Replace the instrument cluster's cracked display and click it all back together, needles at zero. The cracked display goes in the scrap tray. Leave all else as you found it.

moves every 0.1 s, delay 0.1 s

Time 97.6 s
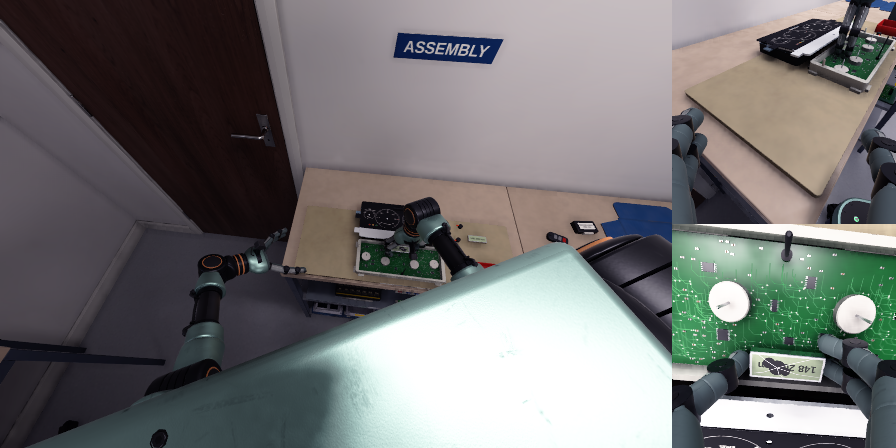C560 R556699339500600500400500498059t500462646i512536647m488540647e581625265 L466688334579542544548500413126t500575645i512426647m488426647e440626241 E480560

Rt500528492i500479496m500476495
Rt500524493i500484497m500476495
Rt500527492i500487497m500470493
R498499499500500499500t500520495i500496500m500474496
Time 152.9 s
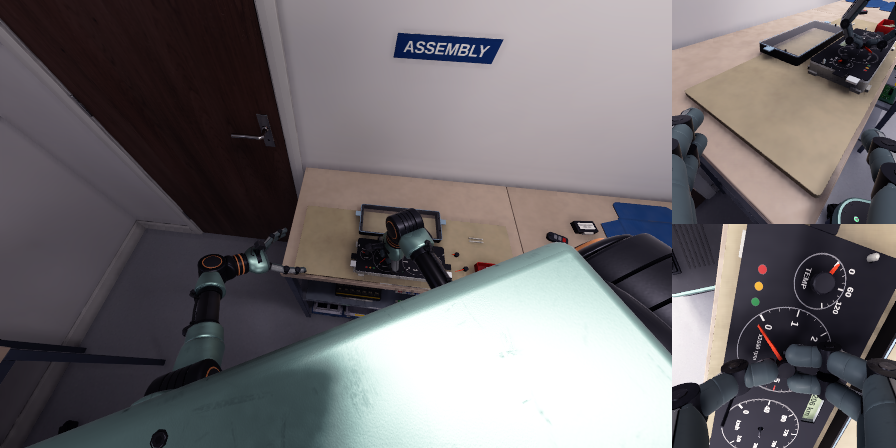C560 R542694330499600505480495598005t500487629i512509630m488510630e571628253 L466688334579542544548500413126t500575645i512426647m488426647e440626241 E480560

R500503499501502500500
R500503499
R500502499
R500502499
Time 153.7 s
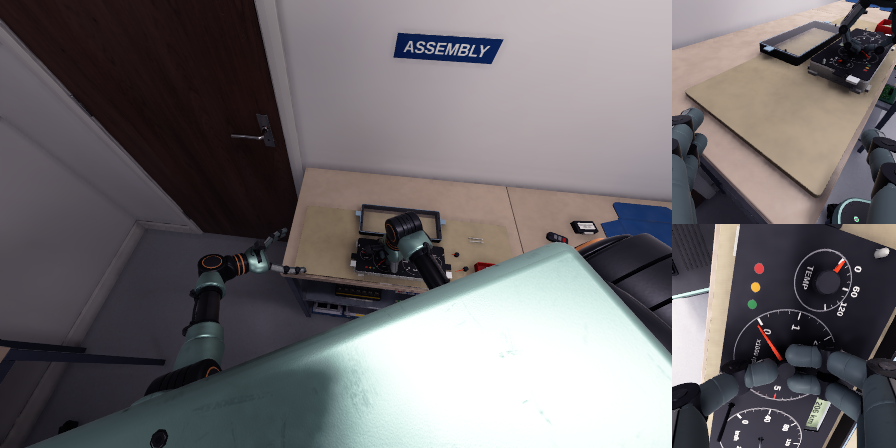C560 R542697330500600505482495598005t500487629i512509630m488510630e570628253 L466688334579542544548500413126t500575645i512426647m488426647e440626241 E480560

hold
hold
R500499501t500501500
R500499502t500499500i500499500m500499500
Rt500499500i500502500m500502500
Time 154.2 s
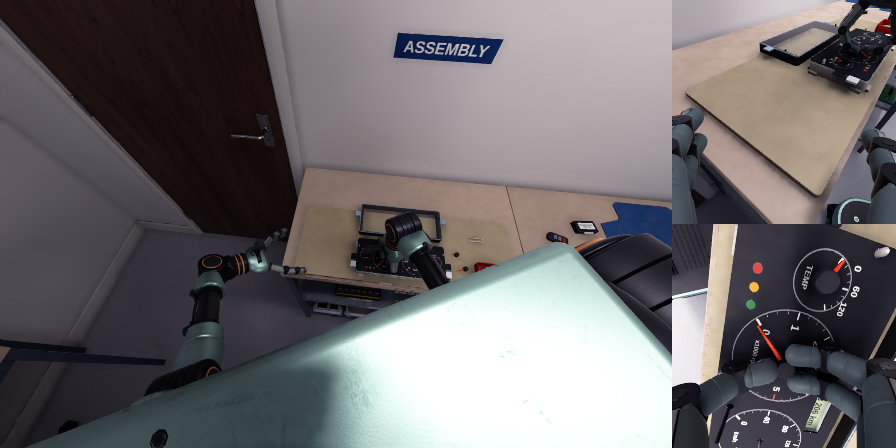C560 R542697331500600505482495598006t500486630i512509630m488509630e570628254 L466688334579542544548500413126t500575645i512426647m488426647e440626241 E480560

Rt500498499i500504500m500504500
Rt500497499i500505500m500505500
Rt500493500i500508500m500508500
hold
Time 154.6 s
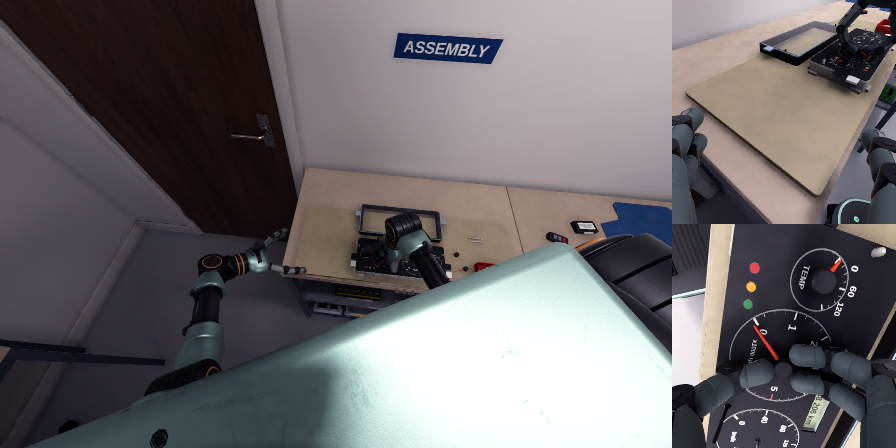C560 R542697331500600506482494598015t500482629i512514630m488514630e570628254 L466688334579542544548500413126t500575645i512426647m488426647e440626241 E480560

Rt500497500
hold
Rt500501500
R500500499
hold
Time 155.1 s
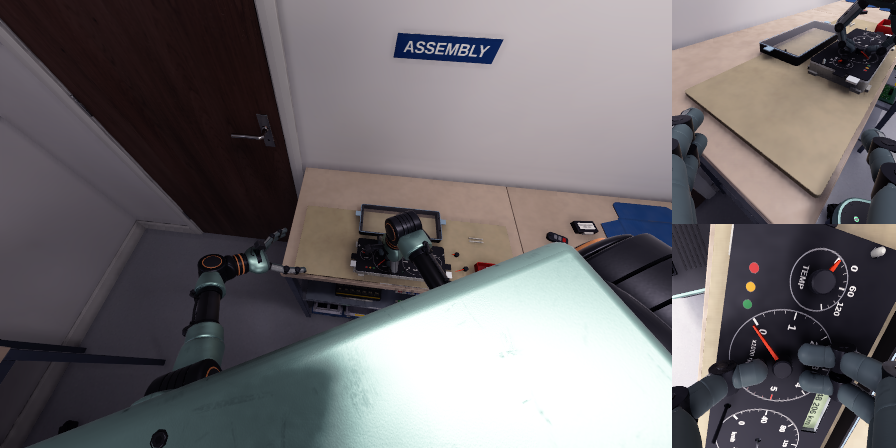C560 R542697331500600506482494598022t500479629i512518630m488519630e570628254 L466688334579542544548500413126t500575645i512426647m488426647e440626241 E480560

hold
hold
R500492499
R500486501502500500500
R499487506505500501500
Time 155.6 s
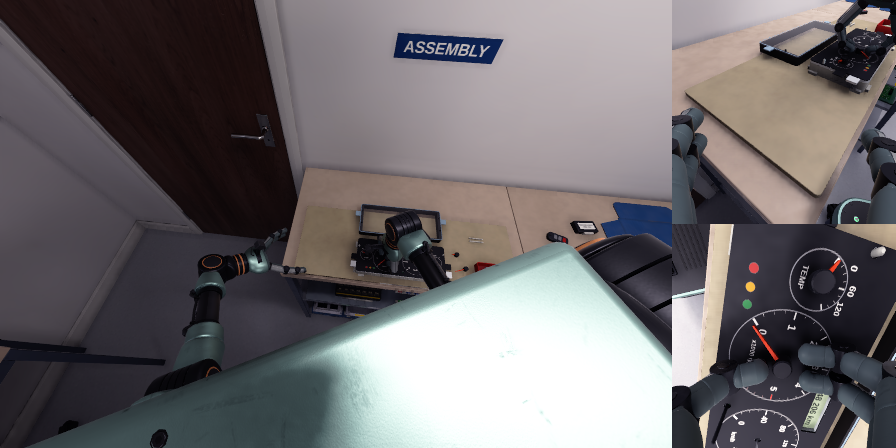C560 R542695331499600506482494598022t500480629i512518630m488519630e571628253 L466688334579542544548500413126t500575645i512426647m488426647e440626241 E480560

R498492509507500502500
R498498509506500502500
R499502506504500501500
R499503503
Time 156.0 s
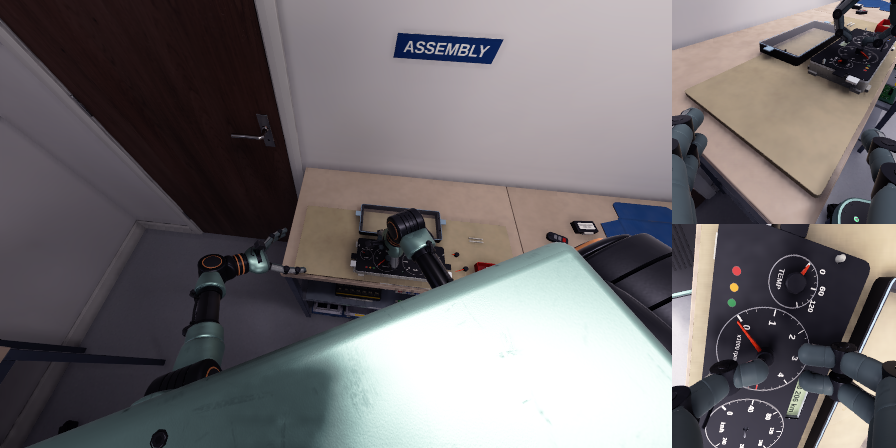C560 R541693335497599514482485597022t500480629i512518630m488519630e571628253 L466688334579542544548500413126t500575645i512426647m488426647e440626241 E480560

R499503500
R500504499
R500506499
R500508499
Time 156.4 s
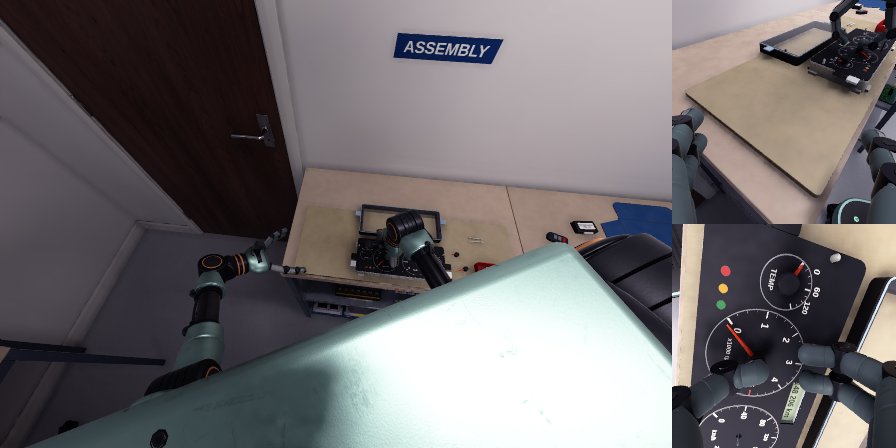C560 R541695336497599515482484597021t500481628i512518630m488519630e571628253 L466688334579542544548500413126t500575645i512426647m488426647e440626241 E480560

R500509500t500499503
R500508500t500498504
R500507501t500497505
Rt500496506
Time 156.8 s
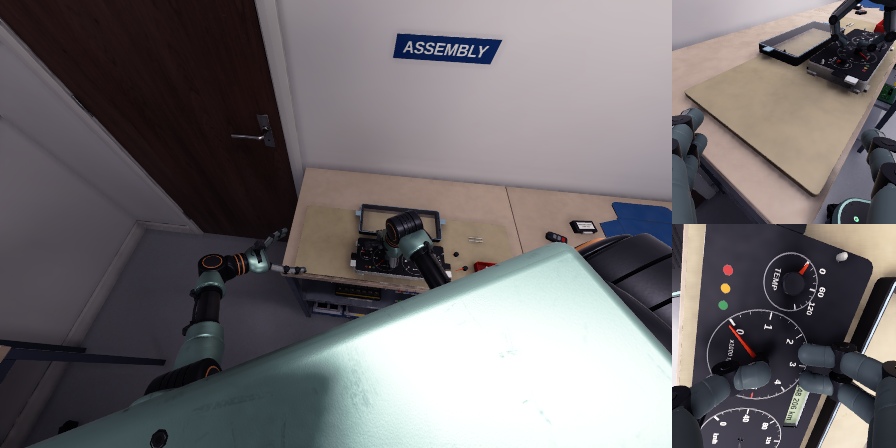C560 R541696336497599515482485597020t500482626i512518630m488519630e571628254 L466688335579542544548500413126t500575645i512426647m488426647e440626242 E480560

Rt500496507
R500506501
R500499501t500495508
R501493501t500495508
R505489500501501500500
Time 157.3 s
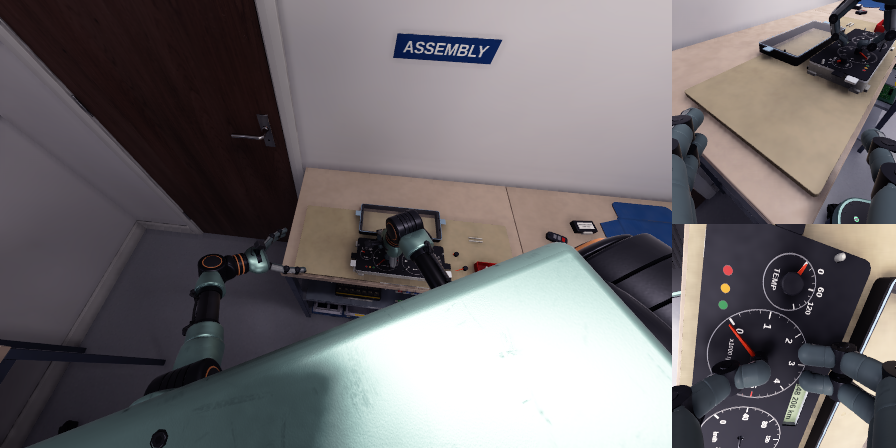C560 R541694336497599515482485597022t500480631i512518630m488519630e571628254 L466688335579542544548500413126t500575645i512426647m488426647e440626242 E480560

R513487498500503500500
R526489498499507501500t500501497
R540493499498510501500t500503495
R554497500497513501500
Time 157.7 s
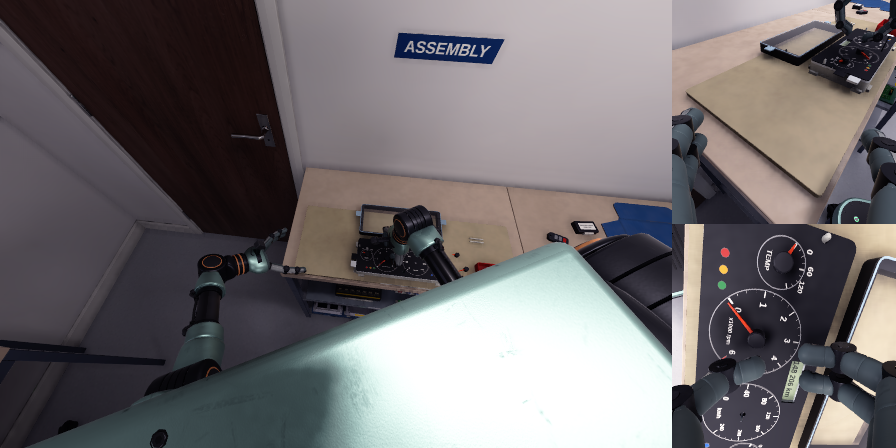C560 R550690336498599514489486598024t500478633i512518630m488519630e585624255 L466688334579542544548500413126t500575645i512426647m488426647e440626241 E480560

R561499501497516500500
R566500501497517500500
R565499500497517501500
R564499500497516500500
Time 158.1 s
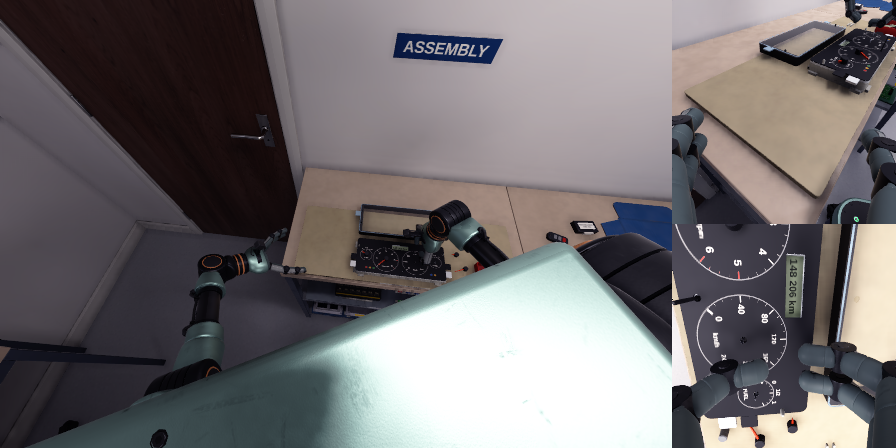C560 R576690336500600510512491599022t500480630i512518630m488519630e610607261 L465688334579542544548500413126t500575645i512426647m488426647e439626241 E480560

R559501500497515499500
R547506500498513499500
R537512500499510500500
R522516499499506500500
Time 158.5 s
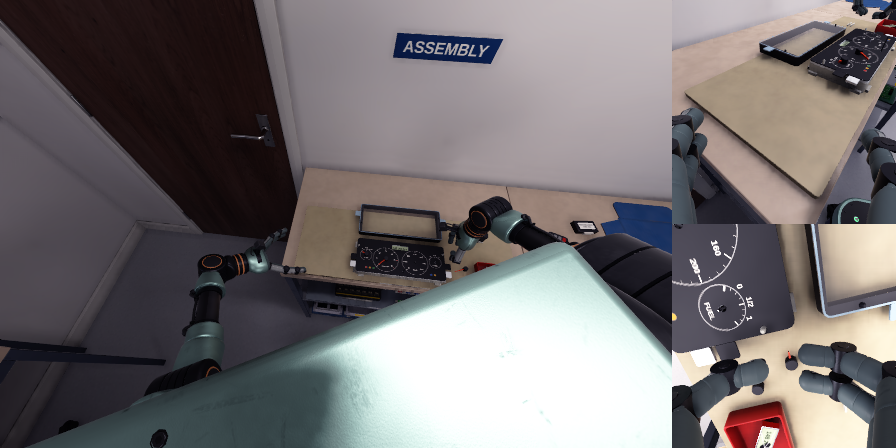C560 R599692337502600505533494594022t500480630i512518630m488519630e619597266 L465688334579542544548500413126t500575645i512426647m488426647e439626241 E480560

R509517499
R502515498
R500510499
R499505499
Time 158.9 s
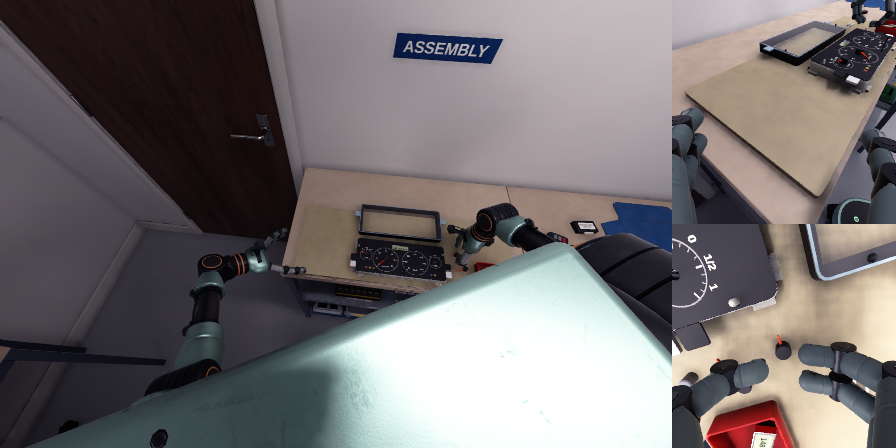C560 R604699336502600504537495593022t500480630i512518630m488519630e616601266 L465688334579542544548500413126t500575645i512426647m488426647e439626241 E480560

hold
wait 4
R499498499
hold
hold
